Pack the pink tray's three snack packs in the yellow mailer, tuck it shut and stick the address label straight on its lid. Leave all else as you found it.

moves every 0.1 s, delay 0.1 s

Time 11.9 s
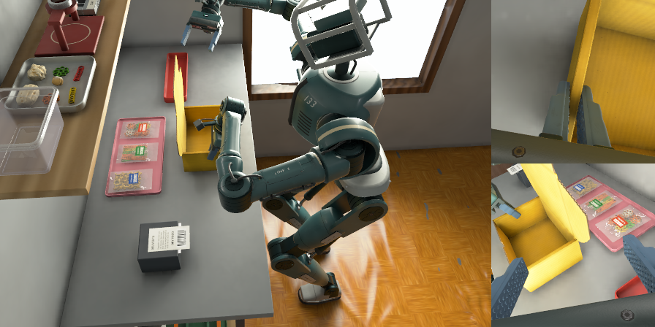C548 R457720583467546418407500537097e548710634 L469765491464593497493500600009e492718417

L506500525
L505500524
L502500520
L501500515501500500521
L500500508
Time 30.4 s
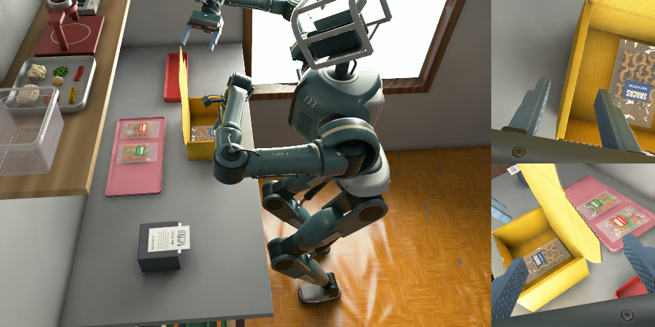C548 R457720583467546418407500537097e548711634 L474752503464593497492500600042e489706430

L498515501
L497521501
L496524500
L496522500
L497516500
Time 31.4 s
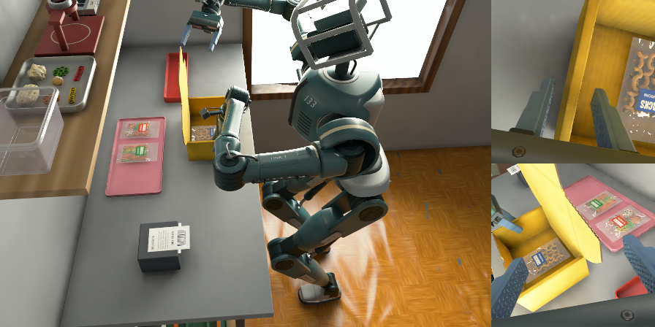C548 R457720583467546418407500537097e548711634 L472765503464593497492500600038e488712430

hold
L500500500500500500496
hold
L500500500500500500496
hold
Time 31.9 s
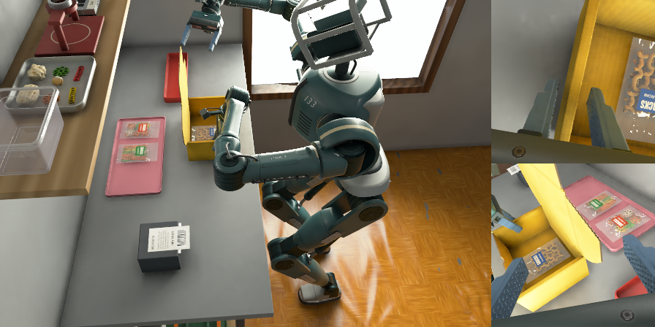C548 R457720583467546418407500537097e548711634 L472765503464593497492500600027e488712430

L500500500500500500496
hold
L500500500500500500496
hold
L500500500500500500496
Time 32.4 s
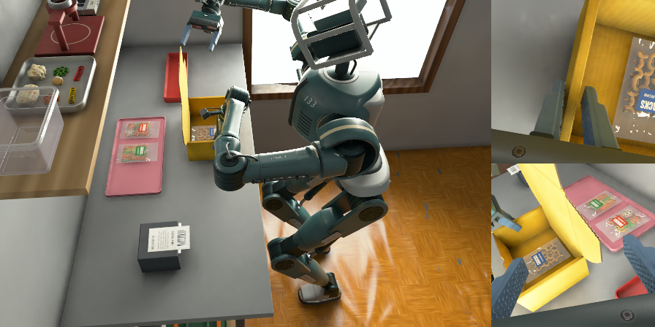C548 R457720583467546418407500537097e548711634 L472765503464593497492500600018e488712430

hold
L500500500500500500496
hold
L500500500500500500497
hold
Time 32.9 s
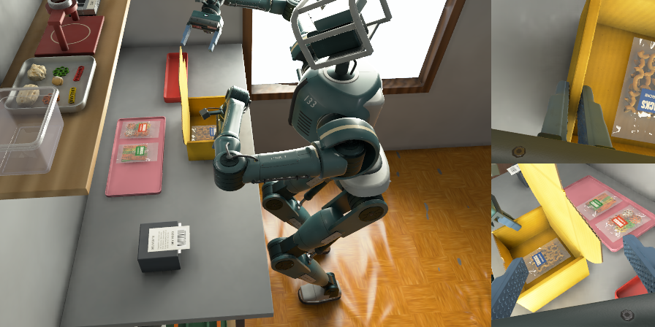C548 R457720583467546418407500537097e548711634 L472765503464593497492500600009e488712430

hold
hold
L501500493
L502500485
L503500474
L504500467
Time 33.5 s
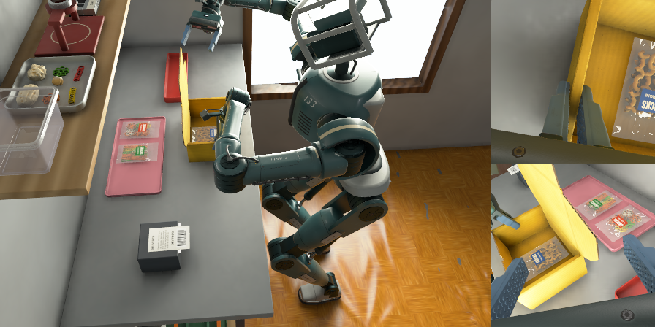C548 R457720583467546418407500537097e548711634 L472765500464593497492500600009e489712427

L504499461
L505499457
L505500455
L505500454
L504500455e528496457
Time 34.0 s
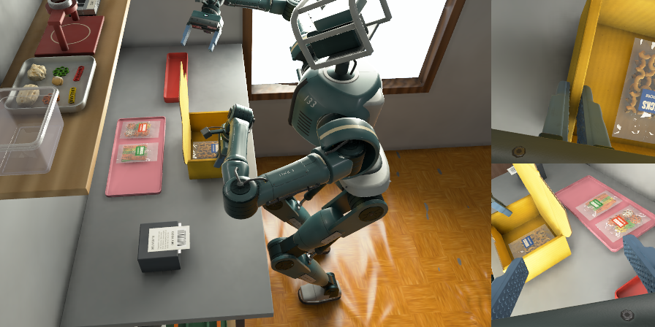C548 R457720583467546418407500537097e548711634 L475765479464593498493500600009e496713406

L504500455
L504500455
L504500455
L504500455
L504500456
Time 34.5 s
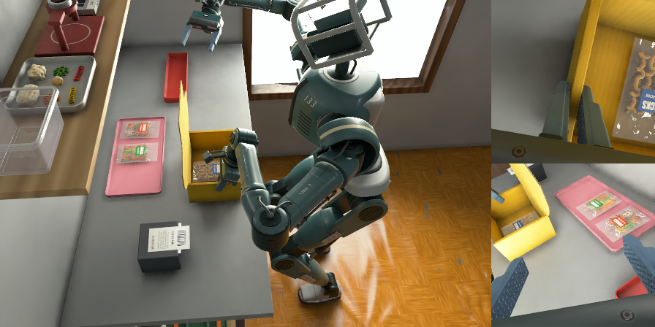C548 R457720583467546418407500537097e548710634 L477765455464593498493499600009e514712384

L503500459
L503500463
L502500471
L502500480499500500521
L500500490
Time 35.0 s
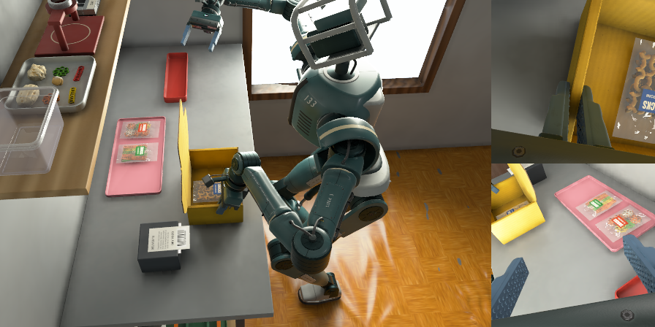C548 R457720583467546418407500537097e548710634 L479765434464593498493499600010e537712370

L500500496
hold
hold
hold
R495503496501503499500 L502490501
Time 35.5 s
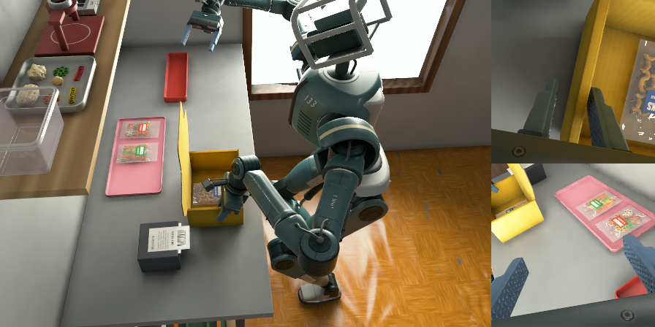C548 R457720583467546418407500537097e548710634 L479765432464593497493500600030e538712370

R489507491502506497500 L505479500500500500508
R483512486504510494500 L507466498500503501500
R478515482505513492500 L508458495501506502500e518486495
R475517479506514492500 L506455491502512503500
R474518478506515492500 L502455488502516504500
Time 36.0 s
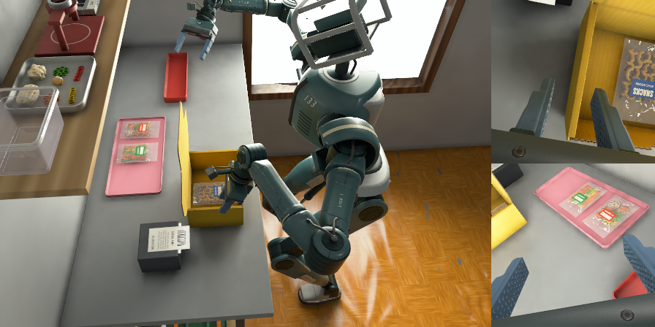C548 R448726577460555427414506551097e543712633 L482749431462592501499499600038e542708369

R474518478506516492500 L494456486502518504500
R474518478506516491500 L487458486503518505500
R474518479506516491500 L479460486503518505500
R474518479506516491500 L473463487503518505500
R475518479507515491500 L467468489503519505500
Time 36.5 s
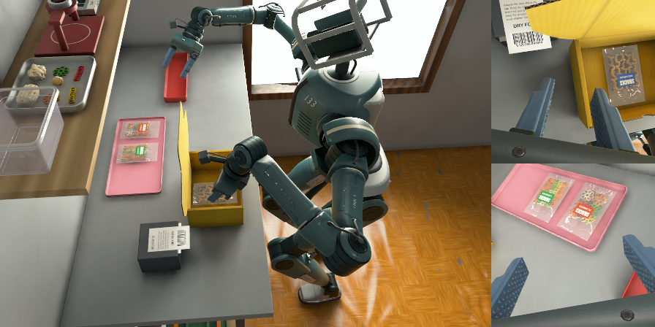C548 R434736565452569446434511574097e528715628 L476726424457588519532495595038e551706366

R475518479507515491500 L462473491503519505500
R475518478506516492500 L458479494503518505500e473492508
R476519479506516492500 L456484497503518505500e470492510
R476518479506516491500 L454490501502518506500
R476518479506515491500 L453496505503518506500
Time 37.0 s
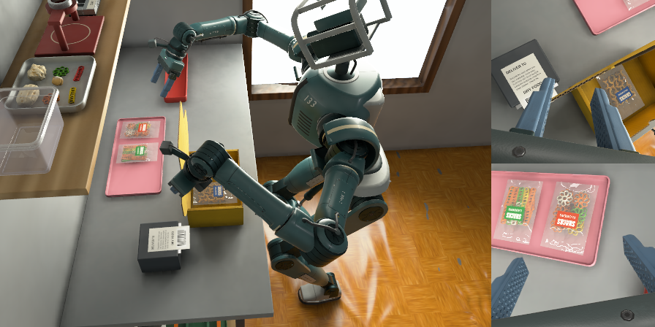C548 R420746553453583472462510592097e505716612 L452713420460582541565494576038e535702372

R476518478507515491500 L454503510503518506500
R477517479507515492500 L456508513503518506500
R478516479506515492500 L460514517503518506500
R479516481505514492500 L465518519503516505500
R484512484505511494500 L474516518502513504500
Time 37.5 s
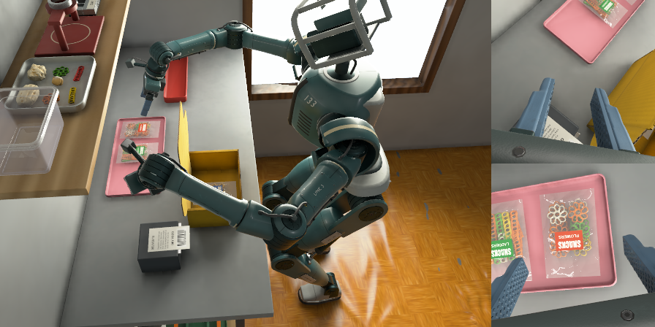C548 R408755543461592491487504599097e491715594 L431717427468576556585497552038e519703381

R489509489504508496500 L483512514501509503500
R495504495 L492506507
L498502502500501501500
hold
R500500500
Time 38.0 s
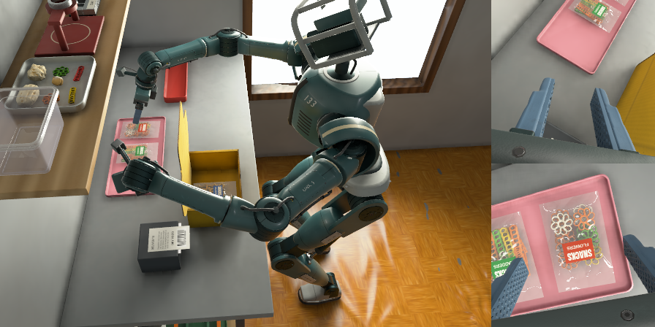C548 R404758539466594499497500600097e485714582 L425721432472574561591500542038e510705388

hold
hold
hold
R499501500 L500500499
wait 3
R499506500
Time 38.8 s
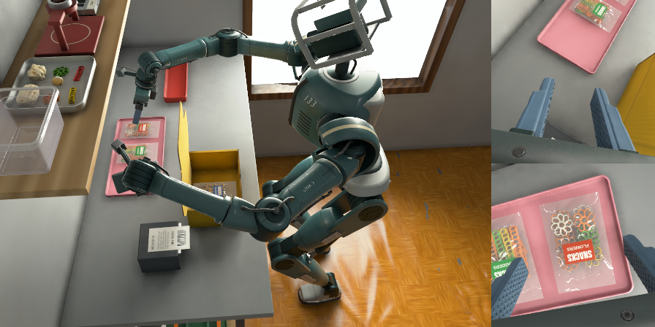C548 R404758539466594499496500600097e485714581 L425722431471574560590500543038e511705388

R497514499
R495524498500501500500
R494530497
R495532497
R497531498
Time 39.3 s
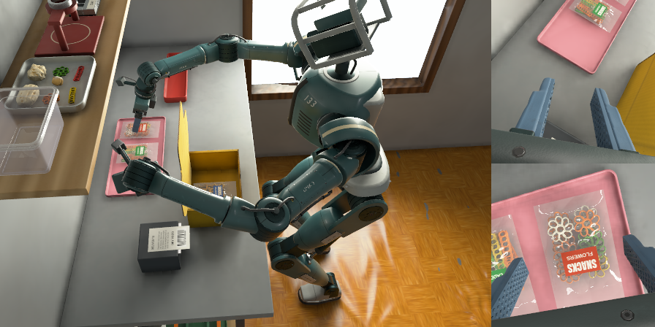C548 R402769538466594499497500600097e484718579 L425722431471574560590500543038e511705388

R499525499
R499518501
R500510500
hold
hold
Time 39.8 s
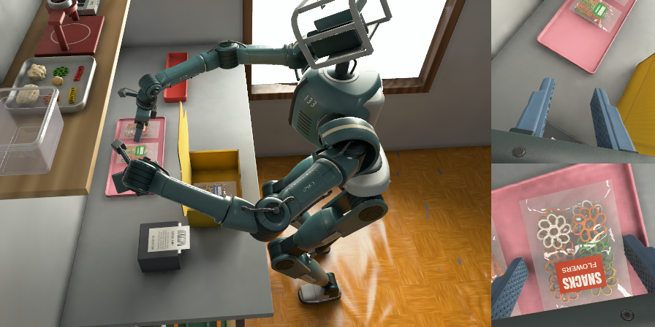C548 R401779538465594499497500600097e485723577 L425722431471574560590500543038e511705388

R500499500500500500497
hold
R500500500500500500497
hold
R500500500500500500497
